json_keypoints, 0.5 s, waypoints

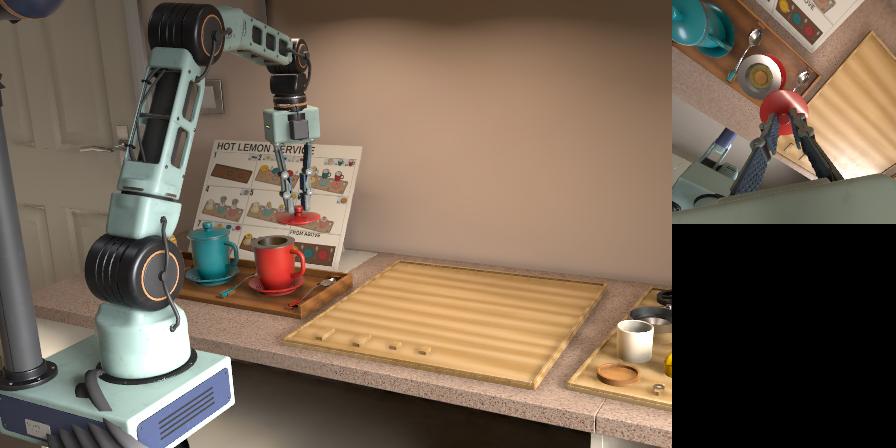R 533 46 1012, -1 0 -100, 80 -60 0, 21. Base. Camera -829 -866 1411, 82 50 -27, 50 -86 -6
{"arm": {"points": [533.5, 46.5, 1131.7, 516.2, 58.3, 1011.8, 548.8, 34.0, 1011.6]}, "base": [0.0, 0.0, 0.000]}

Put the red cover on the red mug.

{"arm": {"points": [548.1, 124.1, 1173.1, 531.7, 135.5, 1053.2, 562.7, 112.4, 1053.0]}, "base": [0.0, 0.1, 0.000]}
